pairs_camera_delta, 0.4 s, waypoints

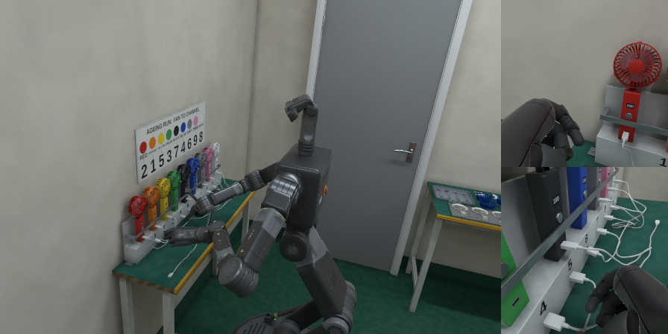R -315 251 1889, -62 64 45, 28 -35 89, 12, tips 18 28 107, 17 66 108, 6 44 74, -10 40 66, -22 39 59. L -317 289 1508, -55 37 75, 84 22 50, 12, tips 18 -28 107, 17 -66 108, 6 -44 74, -10 -40 66, -22 -39 60. Base. Camera 1023, 7 -92 -38

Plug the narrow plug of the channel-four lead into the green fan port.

R: position x=+45 y=-9 z=-29 rotation rx=+1.1 ry=-14.5 rz=-9.3 grip=+1 thumb thumb_x=+0 thumb_y=-1 thumb_z=+0 index index_x=+0 index_y=+0 index_z=+0 middle middle_x=+0 middle_y=+0 middle_z=+0 ring ring_x=+0 ring_y=+0 ring_z=+0 little little_x=+0 little_y=+0 little_z=+0 | L: position x=+0 y=+0 z=+0 rotation rx=-0.1 ry=-0.1 rz=+0.0 thumb thumb_x=+0 thumb_y=+0 thumb_z=+0 index index_x=+0 index_y=+0 index_z=+0 middle middle_x=+0 middle_y=+0 middle_z=+0 ring ring_x=+0 ring_y=+0 ring_z=+0 little little_x=+0 little_y=+0 little_z=-1 | base forward=+0 left=+0 turn_left=+0.0
